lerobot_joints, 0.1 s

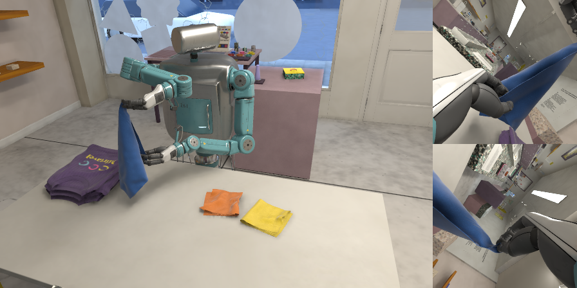R joints 120 -9 -102 74 31 -115 14, 584 -55 1225, 28 -96 -6, 96 28 3, 0, tips 14 43 124, 22 50 125, 3 48 125. L joints 23 8 -40 106 -25 -25 130, 545 -51 987, 42 -91 5, -91 -42 1, 4, tips 16 -39 122, 21 -58 124, 4 -60 124. Torso joints 277. Base. Camera 1458 607 1618, -82 -31 -48, -33 94 -4
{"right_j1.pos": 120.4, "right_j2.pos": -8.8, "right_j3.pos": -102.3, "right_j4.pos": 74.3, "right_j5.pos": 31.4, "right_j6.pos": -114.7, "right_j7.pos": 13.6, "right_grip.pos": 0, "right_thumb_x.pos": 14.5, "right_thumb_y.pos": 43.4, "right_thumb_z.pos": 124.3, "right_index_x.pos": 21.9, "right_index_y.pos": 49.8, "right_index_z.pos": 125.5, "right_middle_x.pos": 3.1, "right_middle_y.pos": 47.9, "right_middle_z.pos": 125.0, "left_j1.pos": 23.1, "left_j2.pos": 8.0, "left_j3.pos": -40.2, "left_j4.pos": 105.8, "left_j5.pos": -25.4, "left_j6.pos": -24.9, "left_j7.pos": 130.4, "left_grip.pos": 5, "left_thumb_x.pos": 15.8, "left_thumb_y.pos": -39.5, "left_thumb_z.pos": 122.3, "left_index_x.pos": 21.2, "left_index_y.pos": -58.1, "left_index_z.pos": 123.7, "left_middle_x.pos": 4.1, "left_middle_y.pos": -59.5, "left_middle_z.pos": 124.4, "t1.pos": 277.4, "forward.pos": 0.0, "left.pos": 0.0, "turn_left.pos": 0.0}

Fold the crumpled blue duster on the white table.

{"right_j1.pos": 120.4, "right_j2.pos": -8.9, "right_j3.pos": -102.4, "right_j4.pos": 74.2, "right_j5.pos": 31.4, "right_j6.pos": -114.8, "right_j7.pos": 13.6, "right_grip.pos": 0, "right_thumb_x.pos": 19.6, "right_thumb_y.pos": 77.2, "right_thumb_z.pos": 106.2, "right_index_x.pos": 18.4, "right_index_y.pos": 25.5, "right_index_z.pos": 112.5, "right_middle_x.pos": 5.3, "right_middle_y.pos": 36.7, "right_middle_z.pos": 118.5, "left_j1.pos": 24.1, "left_j2.pos": 9.6, "left_j3.pos": -40.3, "left_j4.pos": 104.6, "left_j5.pos": -23.5, "left_j6.pos": -21.7, "left_j7.pos": 131.1, "left_grip.pos": 7, "left_thumb_x.pos": 15.2, "left_thumb_y.pos": -36.1, "left_thumb_z.pos": 123.9, "left_index_x.pos": 21.1, "left_index_y.pos": -58.6, "left_index_z.pos": 125.1, "left_middle_x.pos": 4.1, "left_middle_y.pos": -56.2, "left_middle_z.pos": 125.0, "t1.pos": 277.4, "forward.pos": 0.0, "left.pos": 0.2, "turn_left.pos": 0.0}
